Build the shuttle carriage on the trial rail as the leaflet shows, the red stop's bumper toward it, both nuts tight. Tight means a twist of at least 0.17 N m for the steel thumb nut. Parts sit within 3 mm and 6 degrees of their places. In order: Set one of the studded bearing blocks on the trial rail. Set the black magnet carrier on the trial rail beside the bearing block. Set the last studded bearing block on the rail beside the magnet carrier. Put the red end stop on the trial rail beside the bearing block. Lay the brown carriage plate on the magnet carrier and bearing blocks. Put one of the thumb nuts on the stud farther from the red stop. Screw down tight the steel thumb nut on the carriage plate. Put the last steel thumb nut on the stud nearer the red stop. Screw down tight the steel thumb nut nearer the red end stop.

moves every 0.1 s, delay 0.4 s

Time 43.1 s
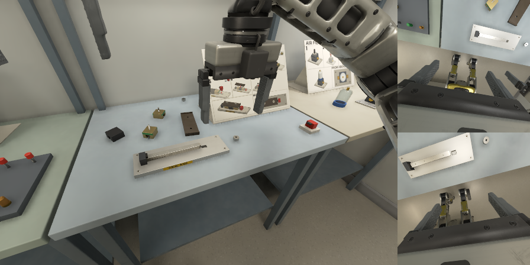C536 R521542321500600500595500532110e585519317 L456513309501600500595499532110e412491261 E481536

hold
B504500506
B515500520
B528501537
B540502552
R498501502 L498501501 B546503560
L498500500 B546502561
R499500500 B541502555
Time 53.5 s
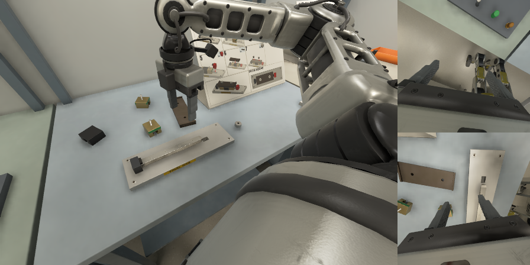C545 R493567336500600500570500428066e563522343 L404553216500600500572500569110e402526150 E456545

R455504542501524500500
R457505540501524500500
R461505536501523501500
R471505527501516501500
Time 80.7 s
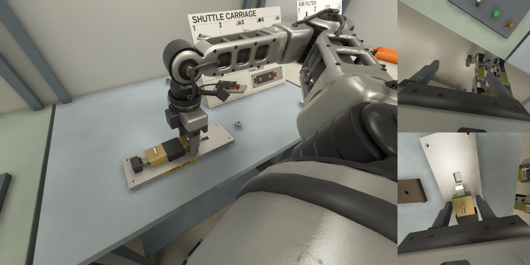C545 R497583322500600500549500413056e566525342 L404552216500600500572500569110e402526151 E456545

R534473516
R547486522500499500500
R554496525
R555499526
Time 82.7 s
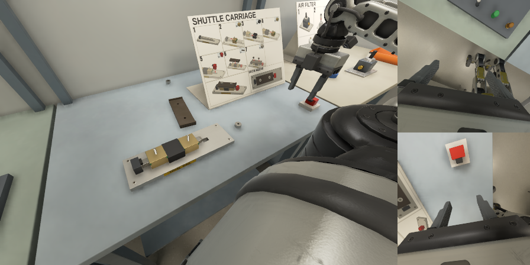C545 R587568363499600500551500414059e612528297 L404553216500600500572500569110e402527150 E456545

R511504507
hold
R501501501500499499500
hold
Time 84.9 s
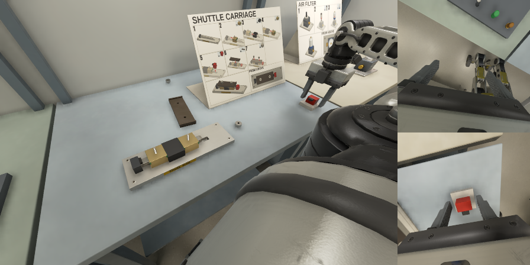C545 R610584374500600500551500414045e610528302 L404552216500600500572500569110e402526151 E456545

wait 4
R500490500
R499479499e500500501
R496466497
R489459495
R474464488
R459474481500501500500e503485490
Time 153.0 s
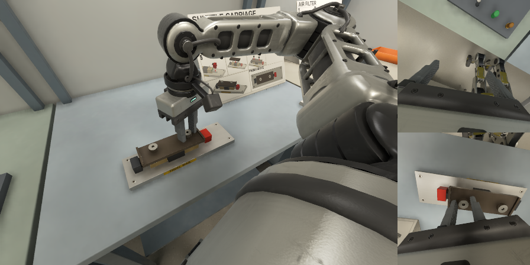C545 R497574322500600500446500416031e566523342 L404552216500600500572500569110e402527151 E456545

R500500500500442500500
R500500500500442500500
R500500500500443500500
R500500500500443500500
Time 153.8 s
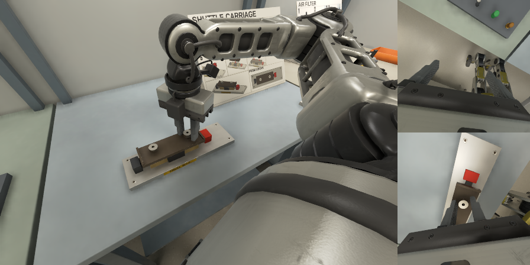C545 R497574321500600501592500460031e566525342 L404552216500600500572500569110e402527151 E456545

R500500501500442500500
R499499500500442500500
R500500500500442499500
R500500500500450499500e499500501
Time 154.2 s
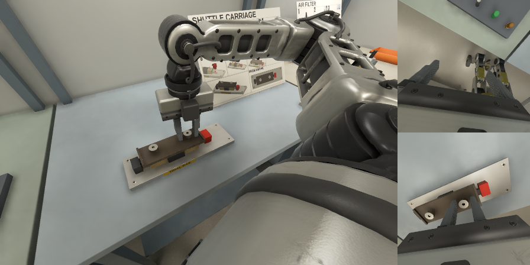C545 R497574321500600500594500533031e566526342 L404553216500600500572500569110e402527151 E456545

R500500500500465500500
R500500500500480500469
R500501500500492500500
R500500500
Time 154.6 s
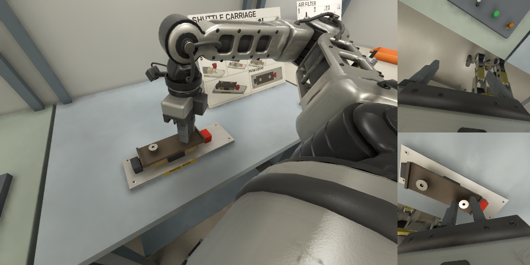C545 R497574322500600500525500597031e565527342 L404553216500600500572500569110e402527151 E456545

hold
R500500500500513500500
R500500500500536500500
R500500500500552500500e500495499
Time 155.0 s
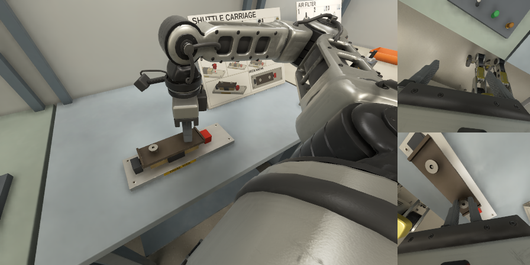C545 R497575322500600500490500600021e565527342 L404553216500600500572500569110e402527150 E456545

R500500500500557500500
R500500500500558500500
R500500500500559500500
R500500500500559500500
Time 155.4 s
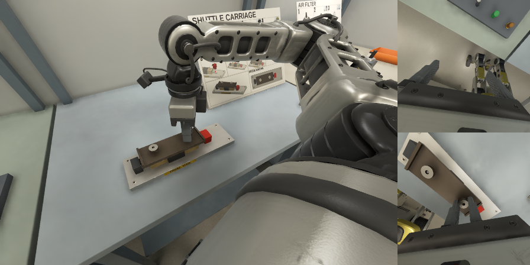C545 R497575322500600500515500599021e565527342 L404553216500600500572500569110e402527150 E456545

R500500500500558500500e501495499
R500500500500558500500
R500500501501558500500
R500500501500558500500
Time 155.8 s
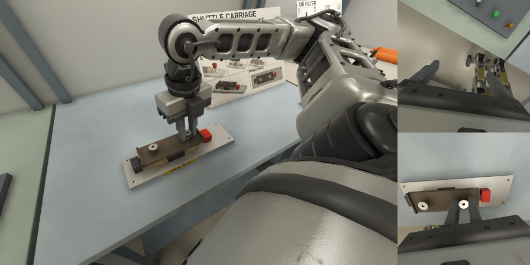C545 R497574321500600500585500553021e565526342 L404552216500600500572500569110e402527151 E456545

R501500500500558500500
R501500500500558500500
R501500500500558500500e501496499
R500500500500559500500
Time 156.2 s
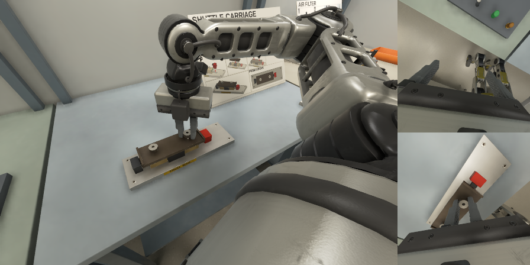C545 R497574321500600500595500470021e566524342 L404552216500600500572500569110e402527151 E456545

R500500500500559500500
R500500500500558500500
R500500500500558500500e500495499
R500500500500558500500
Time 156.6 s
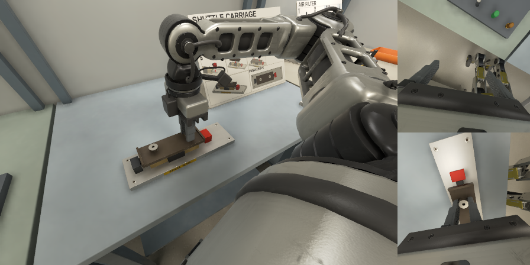C545 R497574321500600500549500413021e566524342 L404552216500600500572500569110e402527151 E456545

R500500500500558500500
R500500500500558500500
R500500499500558500500
R500500499500558500500e500497500
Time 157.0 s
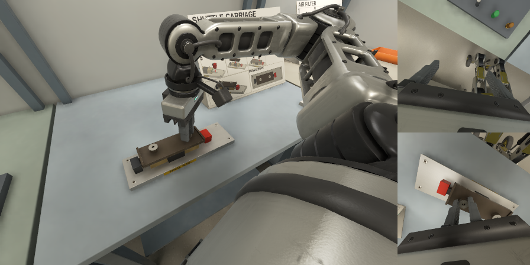C545 R497574322500600500455500411021e566523342 L404553216500600500572500569110e402527151 E456545

R500500499500558500500
R500500499500558500500
R500500499500558500500e500495499
R500500499499550500500
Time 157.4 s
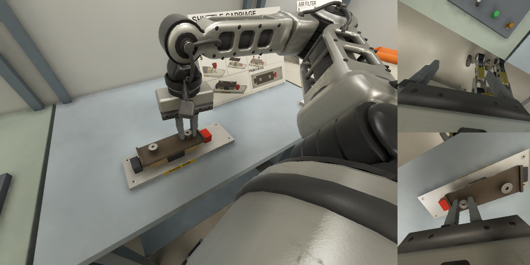C545 R497574322500600500403500477021e566522342 L404552216500600500572500569110e402527151 E456545

R500500500500536500500
R500500500500521500500
hold
hold
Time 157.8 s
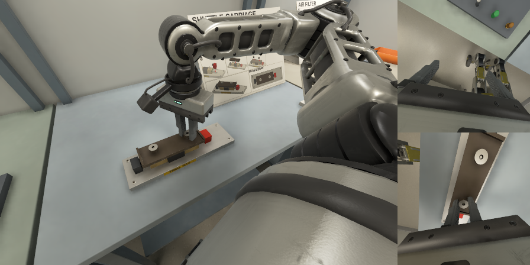C545 R497575322500600501413500550021e566521341 L404553216500600500572500569110e402527151 E456545

hold
R499500500500500500514
R499500500500500500510
hold
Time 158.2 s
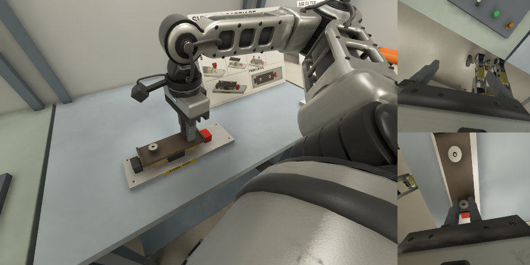C545 R497574322500600500445500583021e566521341 L404552216500600500572500569110e402527151 E456545

hold
R501500500500487500500
R500500500500464500500
R500500500500448500500
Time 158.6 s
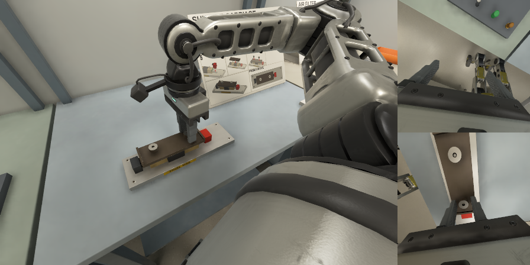C545 R497574322500600500445500583033e566520341 L404552216500600500572500569110e402527151 E456545

R500500500500443500500e500501500
R500500500500442500500
R500500500500442500500
R500500500500442500500
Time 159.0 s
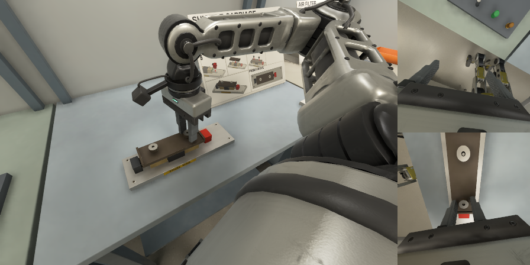C545 R497574322500600500426500567031e566521341 L404552216500600500572500569110e402527151 E456545

R500500500500441500500e501500500
R500500500500441500500
R500500500500442500500
R500500500500442500500
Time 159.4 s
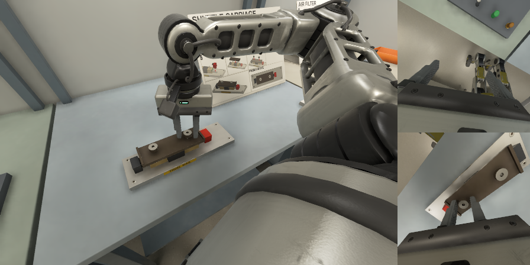C545 R497574322500600500401500488031e566522342 L404552216500600500572500569110e402527151 E456545

R500500500500442500500e500500500
R500500500500442500500
R500500500500442500500
R500500500500442500500
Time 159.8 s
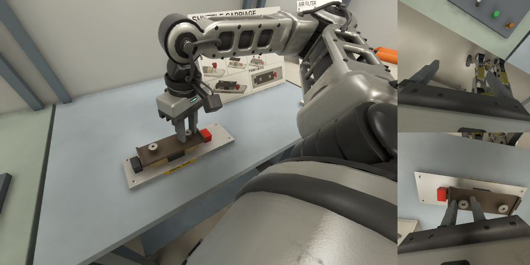C545 R497574322500600500445500416031e566523342 L404552216500600500572500569110e402527151 E456545

R500500500500442500500e500500500
R500500500500442500500
R500500500500442500500
R501500500500441499500
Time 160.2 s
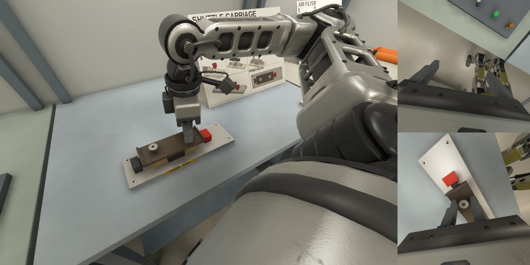C545 R497574322500600500528500404031e566524342 L404552216500600500572500569110e402527151 E456545

R500500500500441500500
R500500500500442500500e501501500
R500500500500442500500
R500500500500442500500
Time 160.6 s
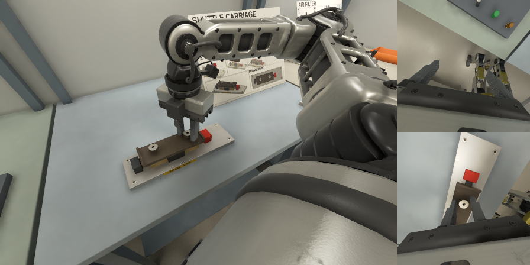C545 R497575322500600500591500459031e566525342 L404553216500600500572500569110e402527151 E456545

R500500500500442500500e499501500
R500500500500442500500
R500500500500442500500
R500500500500450500500e499501500
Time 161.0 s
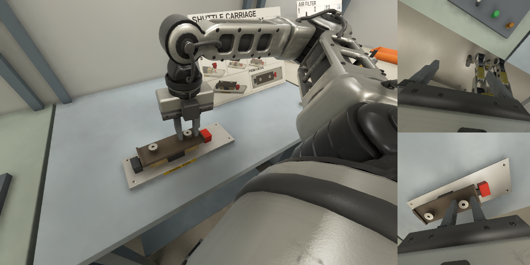C545 R497574322500600500590500544031e566526342 L404552216500600500572500569110e402527151 E456545

R500500500500465500500
R500500500501480500469
R500500500501492500500
R500500500500498500500
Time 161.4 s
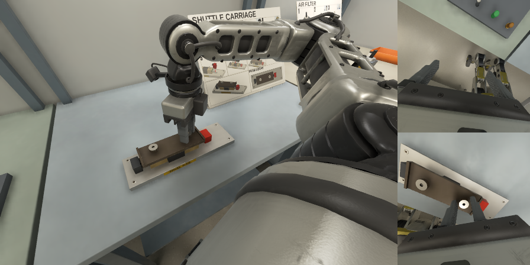C545 R497575321500600500525500597031e566527342 L404553216500600500572500569110e402527151 E456545

hold
R500500500500513500500
R500500500500536500500
R500500500500552500500e500495499
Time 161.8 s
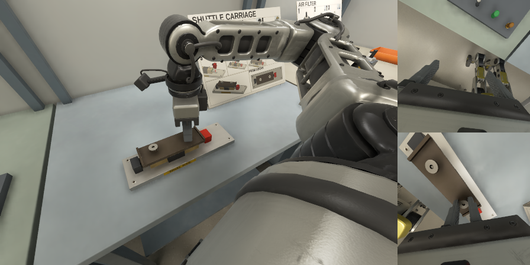C545 R497574322500600500490500600021e566527342 L404553216500600500572500569110e402527151 E456545

R500500500500557500500
R500500500500558500500
R500500500500559500500
R500500500500559500500
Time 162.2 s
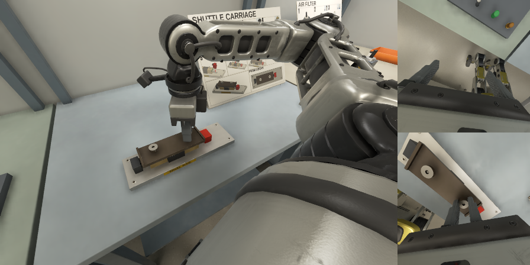C545 R497574322500600500514500599021e566527342 L404553216500600500572500569110e402527151 E456545

R500500500500558500500e501497500
R500500500500558500500
R500500500500558500500
R500500500500558500500e501498500
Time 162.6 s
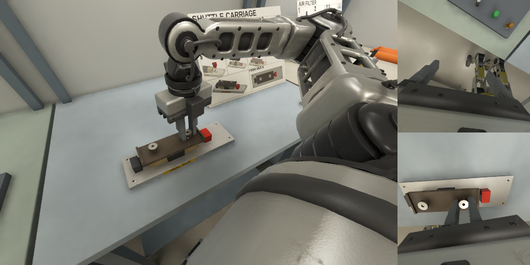C545 R497574322500600500584500554021e566525342 L404552216500600500572500569110e402526151 E456545

R500500500500558500500
R500500500500558500500
R500500500500559500500e500496499
R500500500500559500500
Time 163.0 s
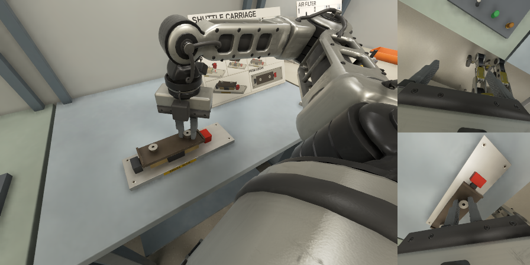C545 R497574322500600500596500471021e566525342 L404552216500600500572500569110e402527151 E456545

R500500500500558500500
R500500500500558500500
R500500500500558500500
R500500500500558500500e501497500
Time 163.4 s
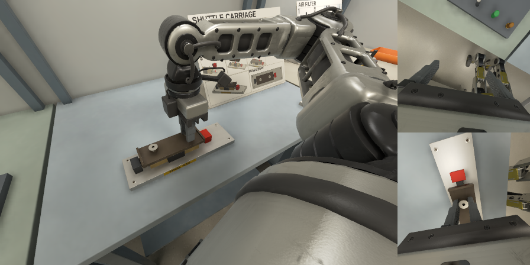C545 R497574322500600500539500408021e566524342 L404552216500600500572500569110e402527151 E456545

R500500500500558500500
R500500500500558500500
R500500500500559500500e501496499
R500500500500559500500
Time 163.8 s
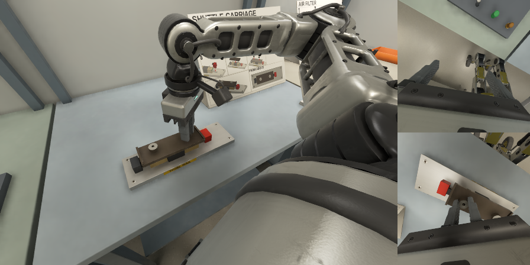C545 R497574322500600500455500410021e566523342 L404552216500600500572500569110e402526151 E456545

R500500500500558500500
R500500500500558500500
R500500500500558500500
R500500500500550500500e500496499
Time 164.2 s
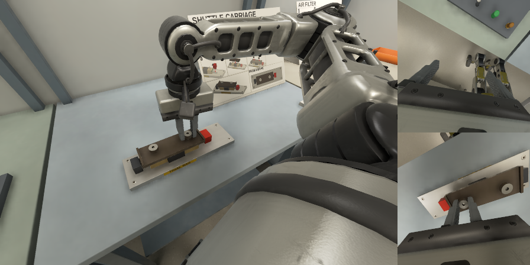C545 R497575322500600500403500476021e566522342 L404553216500600500572500569110e402527151 E456545

R500500500500535500500
R500500500500520500500
R500500500500509500500
hold
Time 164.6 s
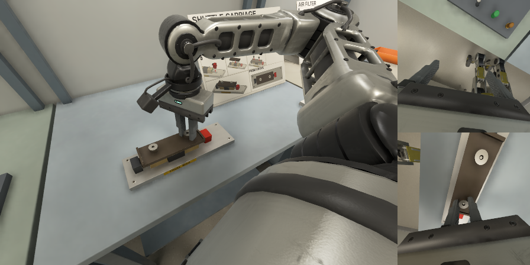C545 R497575322500600500413500550021e566522342 L404552216500600500572500569110e402527151 E456545

hold
R500500500500499500515
R500500500500499500510
hold
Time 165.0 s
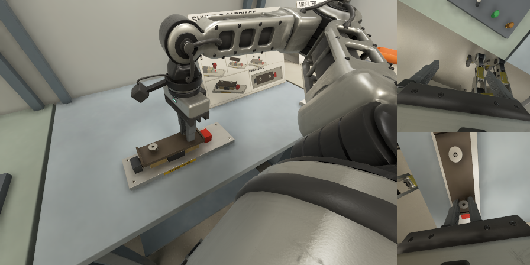C545 R497574322500600500444500583021e566521341 L404552216500600500572500569110e402527151 E456545

hold
R500500500500496500500
R500500500500476500500
R500500500500455500500
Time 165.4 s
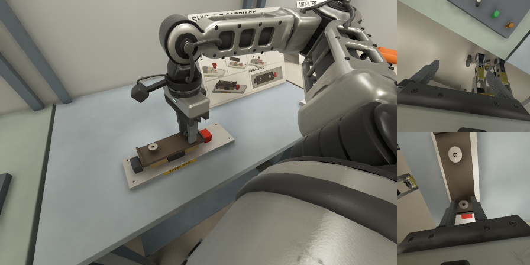C545 R497574322500600500444500583030e566521341 L404552216500600500572500569110e402527151 E456545

R500500500500444500500
R500500500500442500500e500499500
R500500500500442500500
R500500500500442500500
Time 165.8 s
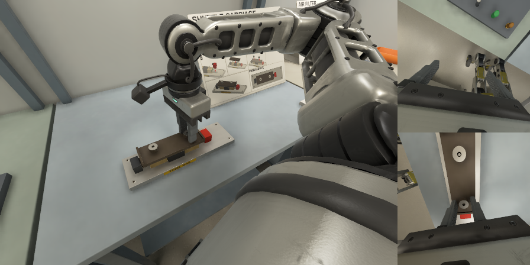C545 R497574322500600500439500579031e566521341 L404552216500600500572500569110e402527151 E456545

R500500500500442500500
R500500500500442500500
R500500500500441500500e500499500
R500500500500441500500
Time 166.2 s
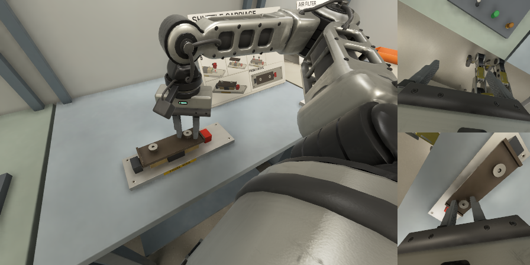C545 R497574322500600500400500499031e566522342 L404552216500600500572500569110e402527151 E456545

R500500500500442501500
R500500500500442500500
R500500500500442500500
R500500500500442500500e501501500
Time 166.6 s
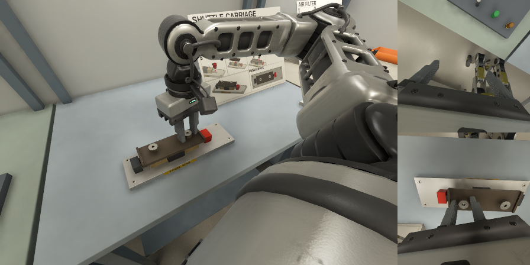C545 R497575322501600500428500430031e566523342 L404552216500600500572500569110e402527151 E456545

R500500500500442500500
R500500500500442500500
R500501500500442500500e501501500
R500500500500442500500
